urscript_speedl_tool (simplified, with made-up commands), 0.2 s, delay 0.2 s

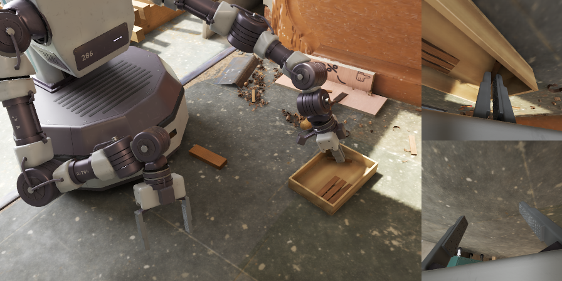R -182 759 529, 4 88 -48, 82 24 52, 104. L 313 848 819, 42 90 -13, 30 0 95, 6. Camera 862, -7 66 75, 99 10 0

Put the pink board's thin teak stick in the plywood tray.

right: speedl(in_tool([0.000, 0.000, 0.000, 0.00, 0.00, 0.00]), a=5)
right: rq_move(0)
left: speedl(in_tool([0.002, -0.001, 0.002, 0.00, 0.01, 0.00]), a=5)
left: rq_move(202)
